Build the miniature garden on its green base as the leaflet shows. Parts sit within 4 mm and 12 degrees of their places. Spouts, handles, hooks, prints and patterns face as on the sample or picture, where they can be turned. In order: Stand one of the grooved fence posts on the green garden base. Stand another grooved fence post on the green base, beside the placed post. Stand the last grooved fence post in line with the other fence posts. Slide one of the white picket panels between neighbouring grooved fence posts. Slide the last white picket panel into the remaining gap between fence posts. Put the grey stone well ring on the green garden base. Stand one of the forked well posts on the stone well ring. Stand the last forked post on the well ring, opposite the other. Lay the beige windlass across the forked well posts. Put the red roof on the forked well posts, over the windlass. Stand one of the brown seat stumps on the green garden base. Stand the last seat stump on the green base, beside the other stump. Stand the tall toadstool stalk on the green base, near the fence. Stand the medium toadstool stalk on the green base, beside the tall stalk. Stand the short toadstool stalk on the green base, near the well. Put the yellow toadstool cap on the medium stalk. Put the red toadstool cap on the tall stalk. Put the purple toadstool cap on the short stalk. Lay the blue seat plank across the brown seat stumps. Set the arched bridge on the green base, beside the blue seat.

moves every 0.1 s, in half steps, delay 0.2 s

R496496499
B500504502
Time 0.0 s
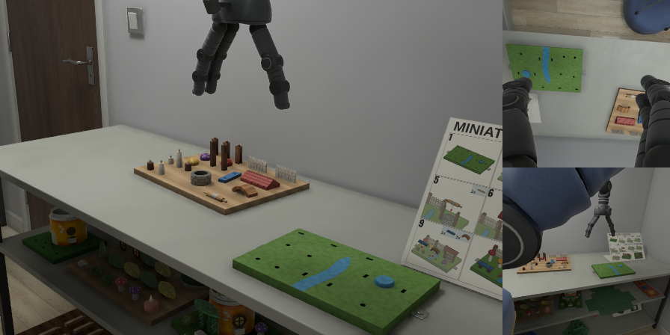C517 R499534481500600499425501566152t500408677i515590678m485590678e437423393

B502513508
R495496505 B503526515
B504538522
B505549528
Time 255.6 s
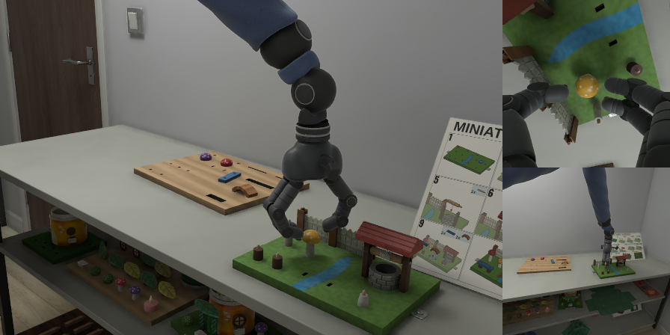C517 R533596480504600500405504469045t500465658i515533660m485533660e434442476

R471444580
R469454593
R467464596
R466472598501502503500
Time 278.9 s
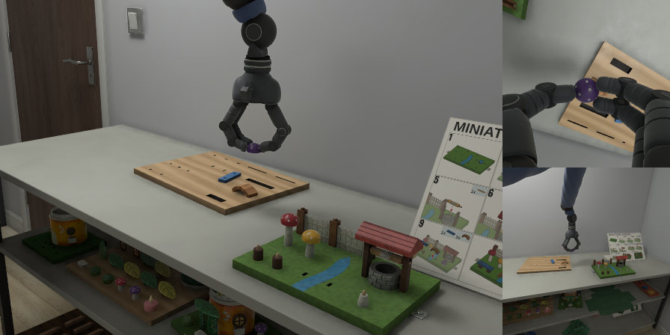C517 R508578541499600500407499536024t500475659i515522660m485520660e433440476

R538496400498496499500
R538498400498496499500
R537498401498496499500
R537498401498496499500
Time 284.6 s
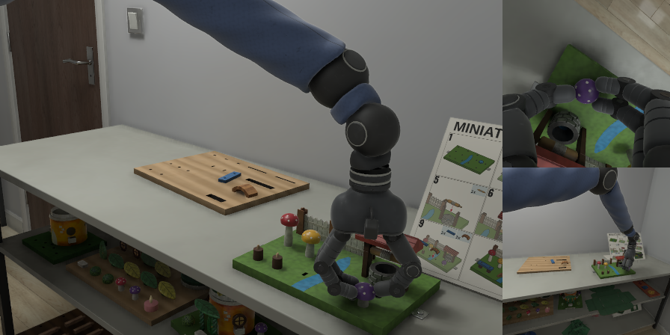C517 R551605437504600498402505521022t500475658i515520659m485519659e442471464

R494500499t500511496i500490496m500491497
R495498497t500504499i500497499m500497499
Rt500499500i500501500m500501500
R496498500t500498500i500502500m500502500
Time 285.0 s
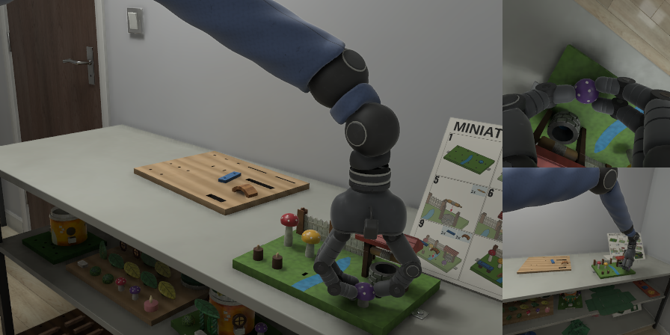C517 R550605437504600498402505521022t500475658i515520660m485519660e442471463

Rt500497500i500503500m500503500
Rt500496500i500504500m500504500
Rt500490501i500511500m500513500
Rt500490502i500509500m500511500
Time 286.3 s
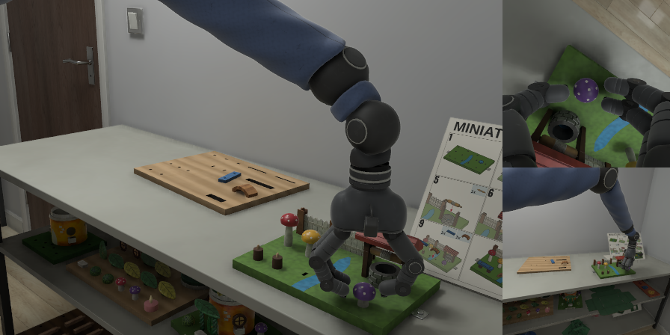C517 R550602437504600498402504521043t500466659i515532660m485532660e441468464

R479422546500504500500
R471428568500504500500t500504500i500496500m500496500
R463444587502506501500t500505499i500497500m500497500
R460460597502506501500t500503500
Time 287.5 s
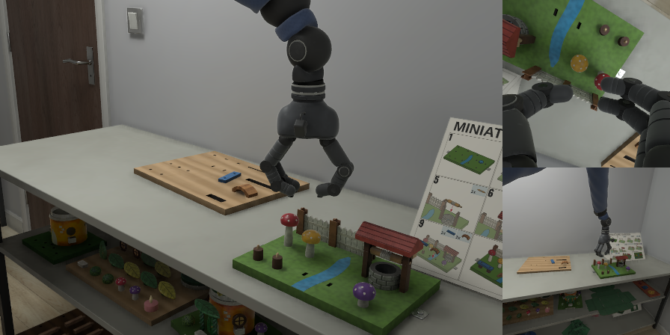C517 R528582490504600498406504532035t500470659i515528660m485528660e428441466

R456498604502506501500
R455498601502506501500
R455496601503508502500
R457496602503508502500
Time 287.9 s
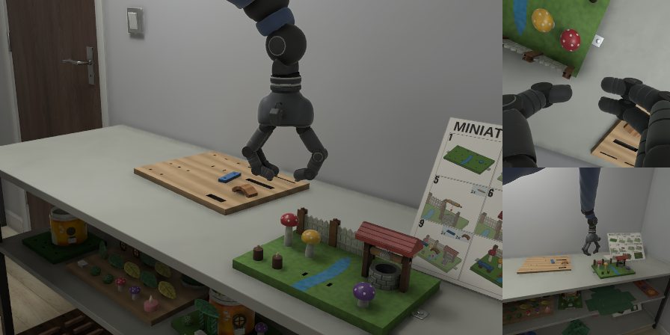C517 R519582512503600498407504537036t500470659i515528660m485528660e429441468

R457496602501506503500
R455498601501506503500
R454498603502506501500
R455496601502506501500e530520533
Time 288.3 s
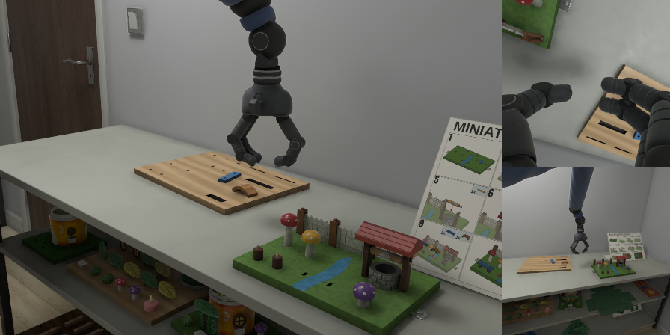C517 R510582535502600498409503542036t500470659i515528660m485528660e433443472

R455496601502506501500e532520541
R455500601502506501500
R455504601502508501500
R456506599501508503500
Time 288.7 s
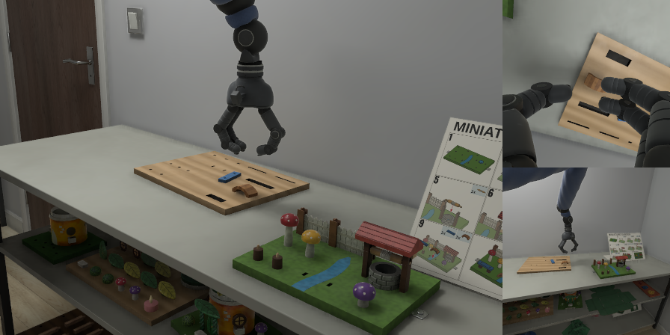C517 R501582557502600498411503546036t500470659i515528660m485528660e439446480

R457518597501506503500
R459528594502506501500e540542552
R466538577e537548544
R474544554502504501500e530540537
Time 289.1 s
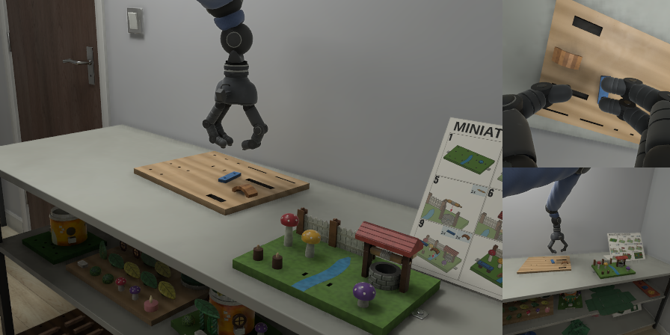C517 R492587578501600498414502551036t500470659i515528660m485528660e446452492

R485546531e523534529
R490538517e516528516
R494526506503500499500e510520506
R497516501e508516502
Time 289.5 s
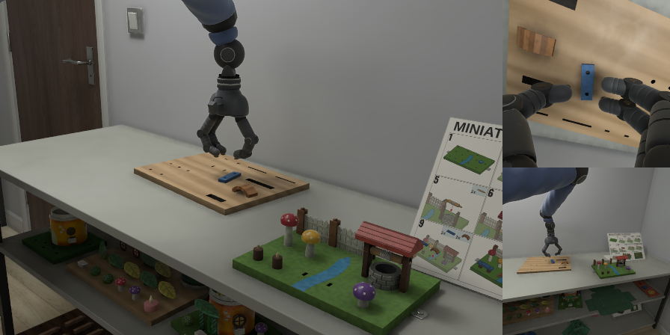C517 R489597587500600498415502552036t500470659i515528660m485528660e451458499

hold
R497500501
hold
hold
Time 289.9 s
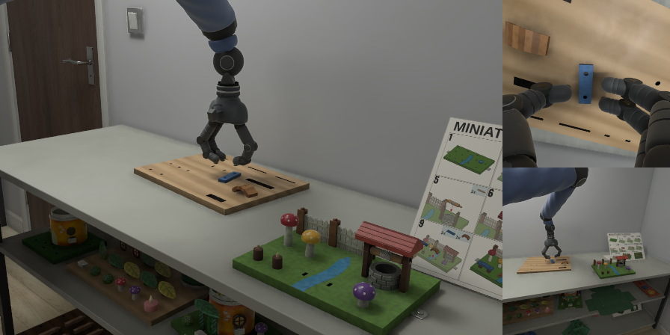C517 R489599588501600499415501552036t500470659i515528660m485528660e452460499

R497496498
hold
R497502498
R498510499
R498522499500498500500
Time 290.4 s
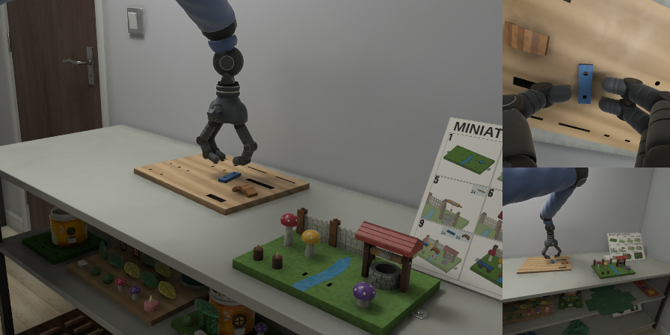C517 R489600587501600499415501552036t500470659i515528660m485528660e452460499

R497530498500496500500
R497530496
R497522498
R498514499
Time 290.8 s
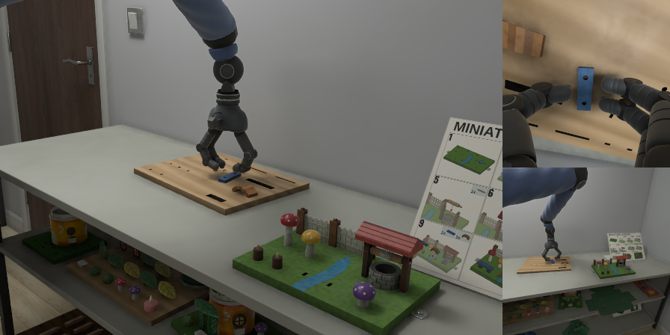C517 R489606587500600498414501551036t500470659i515528660m485528660e453463501

R498508499
R498504499
hold
hold
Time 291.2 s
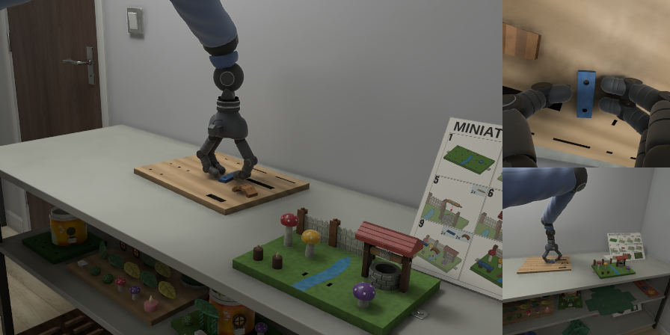C517 R489609587500600499414501551036t500470659i515528660m485528660e454464501

Rt500505500i500496500m500496500
Ri500495500m500495500
Rt500505500
Rt500503500i500495500m500495500
Rt500502500i500495500m500495500
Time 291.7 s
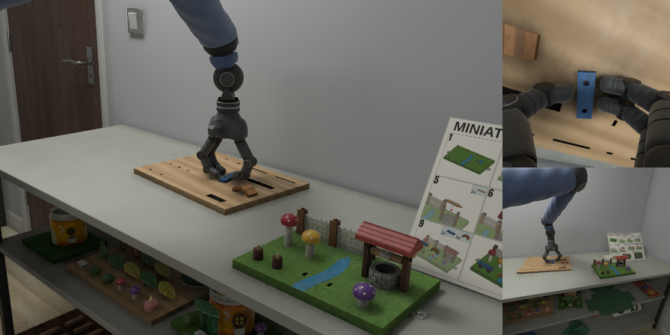C517 R489609587501600499414501551028t500474658i515525660m485525660e454464501

Rt500502500i500495500m500495500
Rt500503500i500495500m500495500
Rt500504500i500495500m500495500
Rt500504500i500495500m500495500
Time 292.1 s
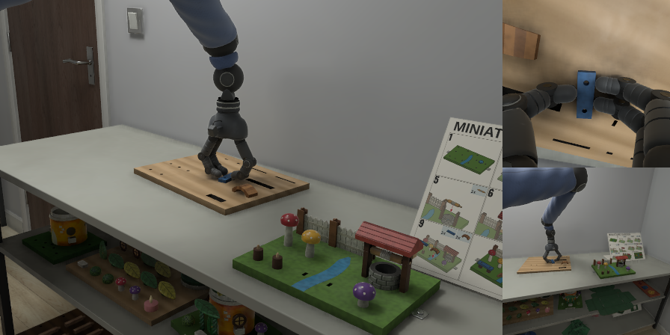C517 R489609587501600499414501551021t500476659i515520660m485520660e454464501

Rt500500499i500499500m500499500
Rt500502498i500498499m500499499
hold
R496496500t500504498i500497499m500497499
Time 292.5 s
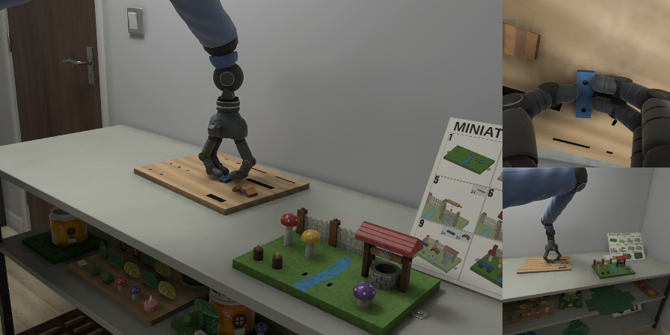C517 R489609587501600499414501551017t500478659i515517660m485517660e454464501

R496490500t500505498
R498484499i500496499
R498478499t500506498i500496498m500496498
R498474499
R497476498t500507497i500494497m500494497
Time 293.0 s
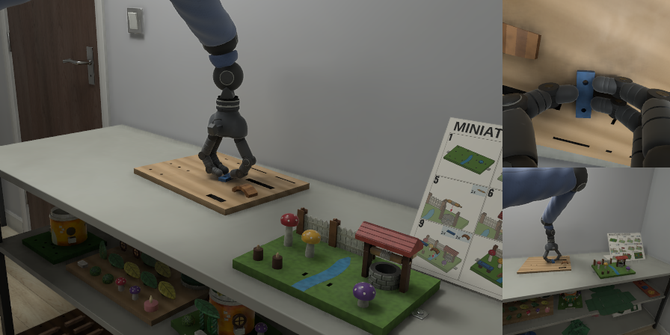C517 R489607587501600499414501551016t500478659i515517661m485517660e453463500

R496480500
R497488501
R498494499t500508496i500493497m500493497
hold
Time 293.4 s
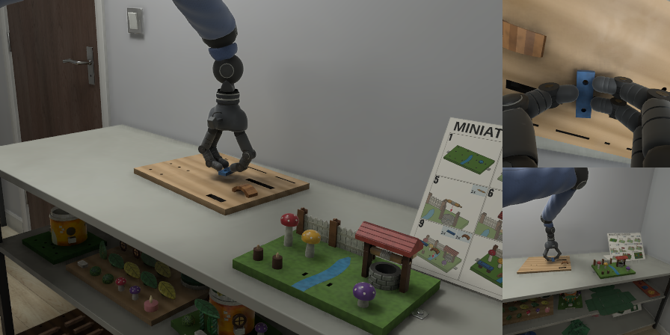C517 R489603587501600499414501551016t500478659i515517660m485517660e453462500

hold
hold
hold
R497496498
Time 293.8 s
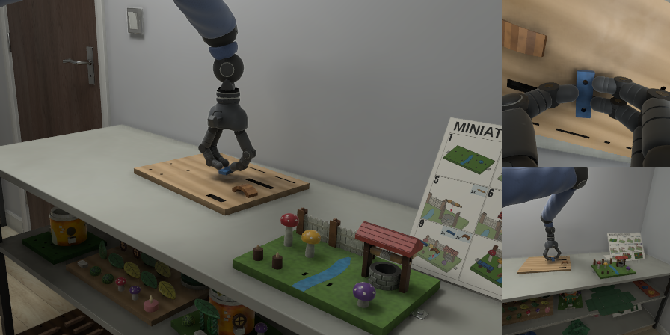C517 R489603587501600499414501551016t500478659i515517660m485517660e453462500

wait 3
R498482495500498500500
R500466488500496500500
R502452471500490500500
R507450451500484500500e478474462
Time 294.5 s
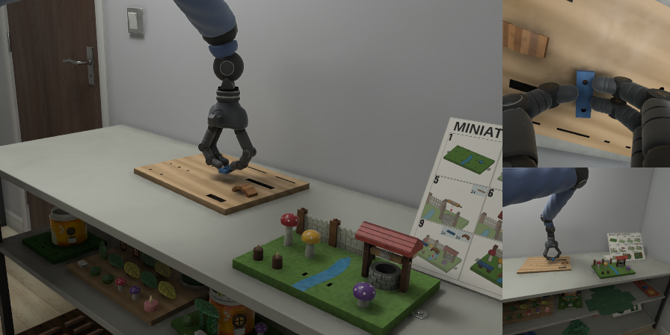C517 R489600586501600499413501550016t500478659i515517660m485517660e452460498

R512454429500476500500e463438472
R518460411500470500500e453418481
R519466401498468499500e457436471
R519476396498466499500e463462459
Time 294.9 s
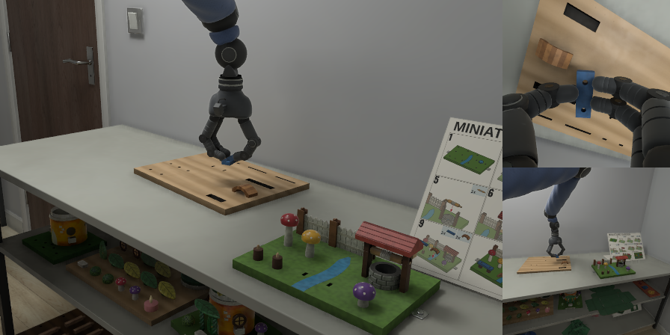C517 R492591571501600499406501534016t500478659i515517660m485517660e443447490

R522484395500466500500e467472461
R522488395500466500500e467472468
R519490396498466499500
R521490397498466499500
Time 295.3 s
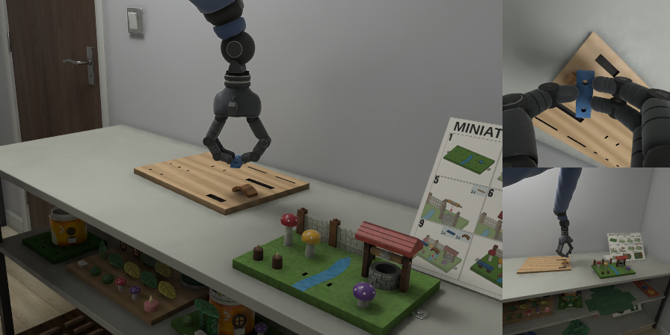C517 R497588549500600500400500509016t500478659i515517660m485517660e434439481

R521492397498466499500
R521494397498466499500
R519498396500466500500
R520498394501466498500
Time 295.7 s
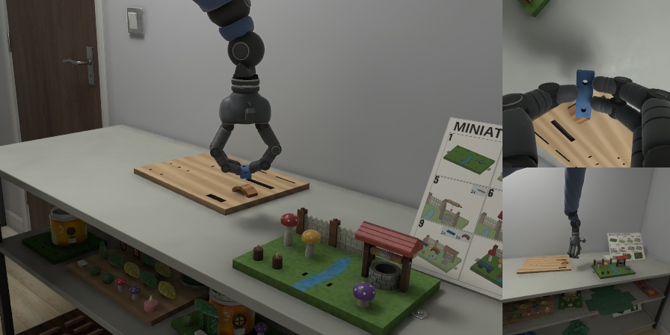C517 R502587527501600499401501484016t500478659i515517660m485517660e427433476

R520498394499466497500
R519498396498466499500
R521500397498466499500
R519504396498466499500
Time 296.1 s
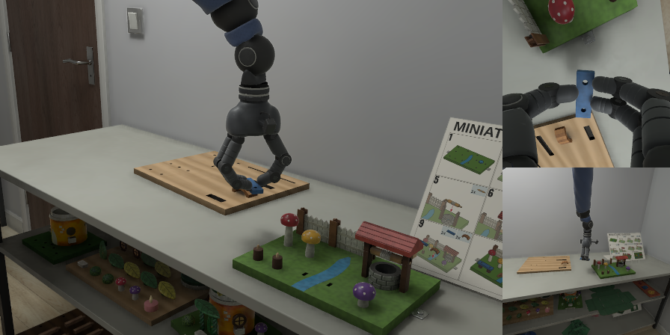C517 R507587504501600500409501459016t500478659i515517660m485517660e423429473

R519506396498466499500
R520510399499466497500
R518512411499470497500
R513514424498476499500
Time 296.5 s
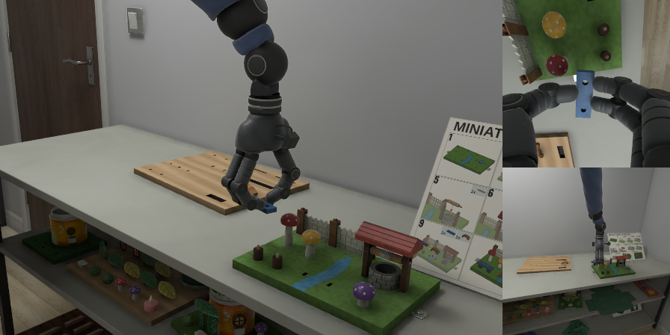C517 R512589482501600499422501437016t500478659i515517660m485517660e422429472

R508516445498482499500
R505518462500488500500
R504516477500494500500
R501512489
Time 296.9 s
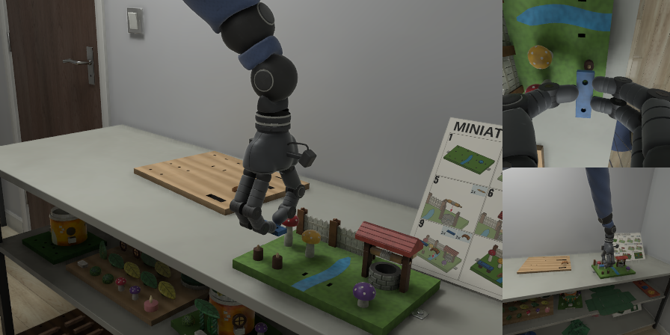C517 R514593469501600499432500426016t500478659i515517660m485517660e425433471

R497504496499498497500
R496498500
hold
hold
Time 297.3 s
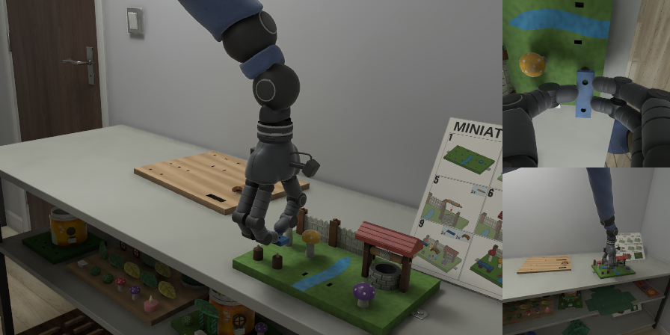C517 R515595467502600499434501425016t500478659i515517660m485517660e425434471

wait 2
R498498499
R500498500
hold
R497496501
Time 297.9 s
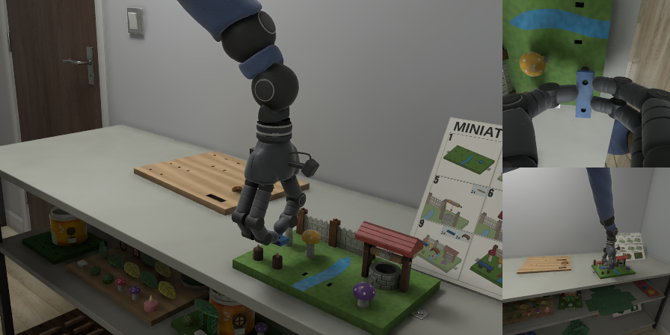C517 R515596467502600499434501425016t500478659i515517660m485517660e425434471

hold
hold
R497502501502500501500
R497508501
R498512499
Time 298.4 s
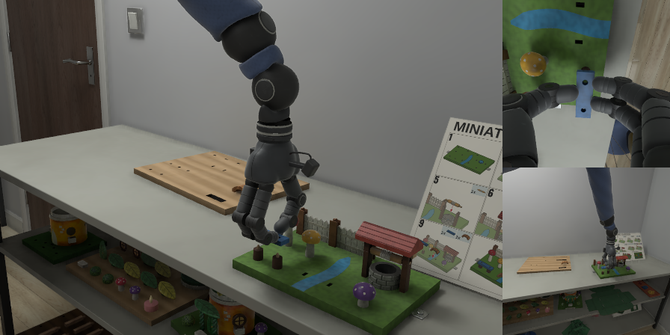C517 R515596468502600500434501425016t500478659i515517660m485517660e426434471

R498512499502502501500
R496510500
R496508500500500500500
R498506499
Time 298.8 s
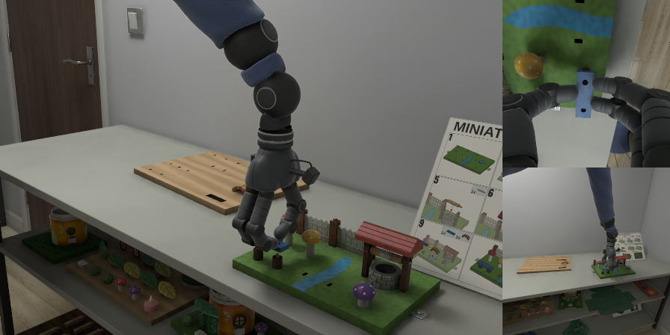C517 R515599468501600501433501426016t500478659i515517660m485517660e427437470

R498504499
R497504501
R497504501
R498502499
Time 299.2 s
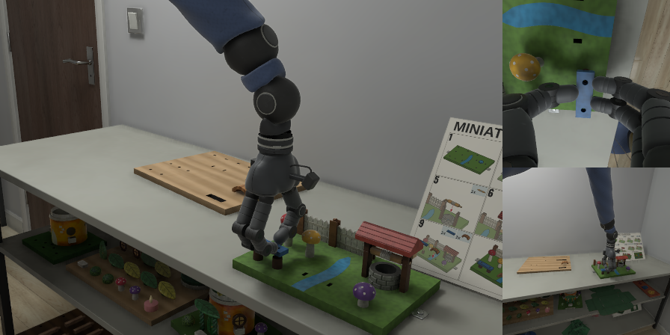C517 R515601468501600500433501425016t500478659i515517660m485517660e428438470

Rt500509495i500493496m500494498
hold
hold
R497500501t500513493i500490495m500491496
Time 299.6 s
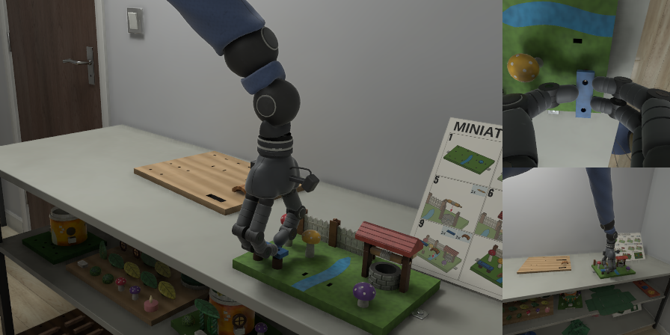C517 R515602468501600500433501425016t500478659i515517660m485517661e428438470

R497502501t500516490i500487493m500488494
R497506501
R497508498t500517490i500486493m500487494
R497508498
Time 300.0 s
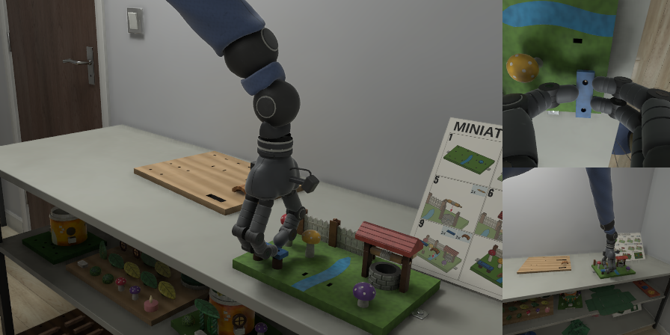C517 R515603468501600500433501425016t500478659i515517660m485517660e428439470

R497508501
hold
hold
R497504501
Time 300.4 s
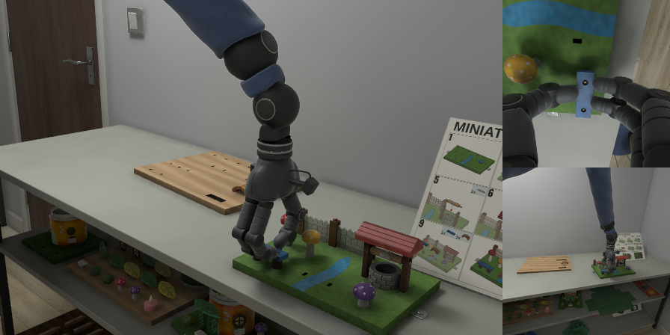C517 R515603468501600500433501425016t500478659i515517660m485517660e429439470

R498498499t500513493i500489495m500490496
Rt500505498i500496499m500496499
R497496501t500499500i500501500m500501500
Rt500498500i500502500m500502500
Rt500496500i500504500m500504500
Rt500495500i500505500m500505500
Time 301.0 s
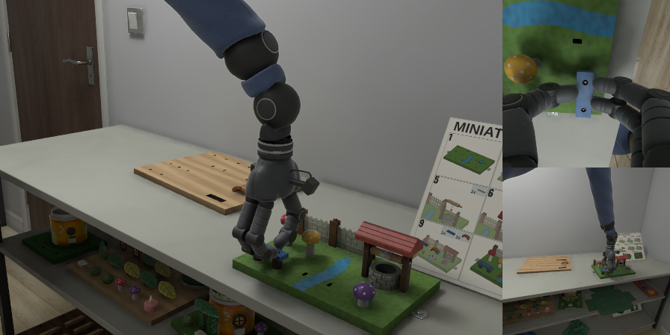C517 R515603468501600500433501425016t500478659i515517661m485517661e429439470

Rt500493500i500509500m500509500
R497496498t500495499
Rt500498499
hold
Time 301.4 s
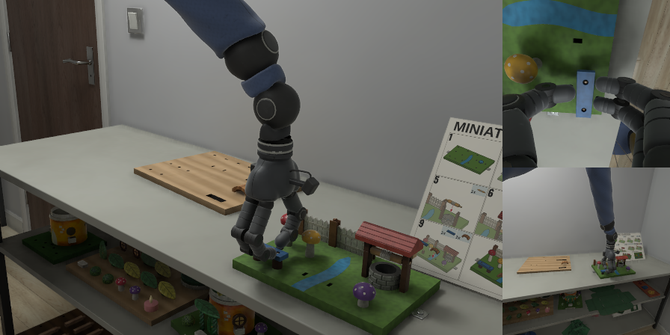C517 R515603468501600500433501425029t500472659i515524661m485524661e429439470

hold
R498480503t500497500i500503499m500503499
R496462507t500496500i500504499m500504499
R495444518
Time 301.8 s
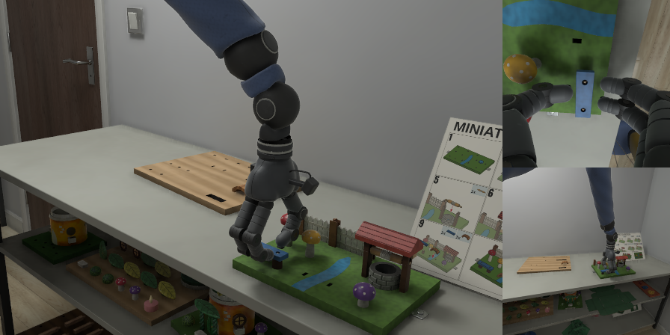C517 R515603468501600500433501425034t500471658i515527661m485527661e428438470

R492436535
R489436560501502498500
R485444583
R482456598503504499500
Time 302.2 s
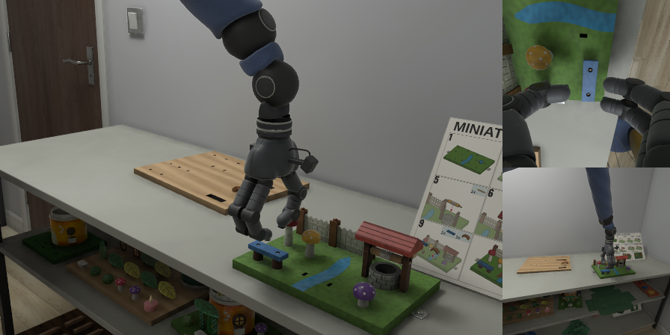C517 R514591473501600500433501426041t500467658i515531660m485531660e423429473

R482468605
R482478607503502499500
R481484608501502498500
R481490608502504497500
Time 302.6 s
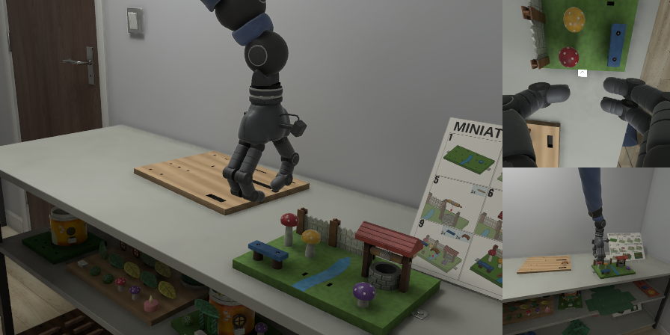C517 R511583495502600501432503427041t500467658i515531660m485531660e421424477

R481494608
R481498608503502499500
R481500608503502499500
R482506607504504497500
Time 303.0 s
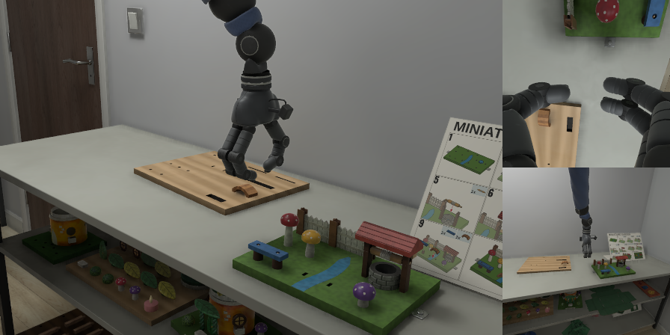C517 R507582519504600502430504429041t500467658i515531660m485531660e423424482

R481510608e535524531
R480520606503502499500e541530537
R481528599503502499500e544536536
R484536582504502497500e543542529
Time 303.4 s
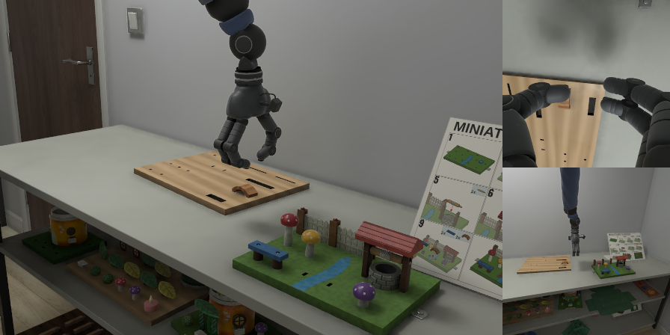C517 R504584542506600503429506430041t500467658i515531660m485531660e429427490

R487540564504502497500
R492540539
R493536521
R495526509
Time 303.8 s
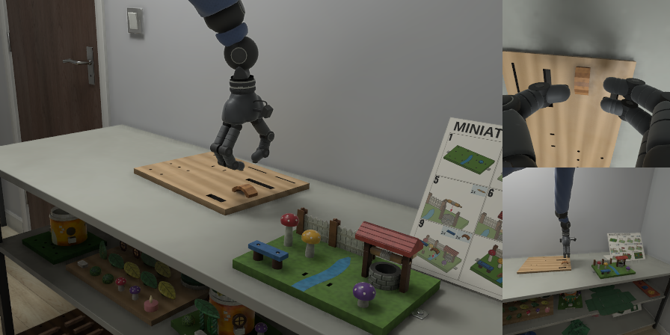C517 R501593559507600504428507431041t500467658i515531660m485531660e437434495

R497516505
R497506501
hold
hold
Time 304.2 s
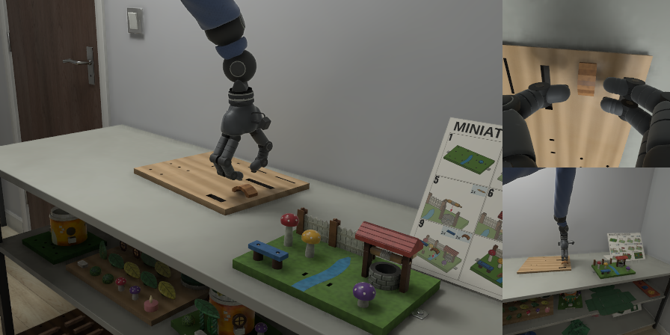C517 R501599561507600504428508431041t500467658i515531660m485531660e439438496

hold
hold
hold
R497496498
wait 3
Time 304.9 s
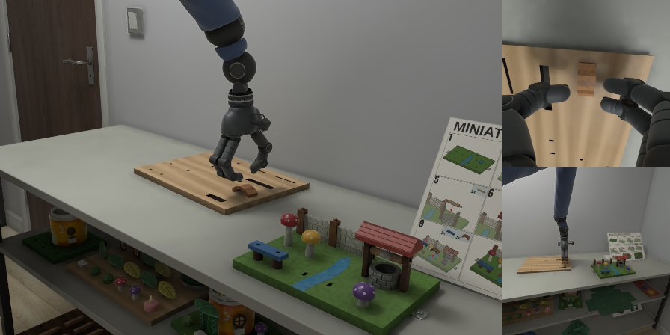C517 R501599561507600505428508431041t500467658i515531660m485531660e439438496

R498506499
R498518499
R496528500
R497532501
R498528499
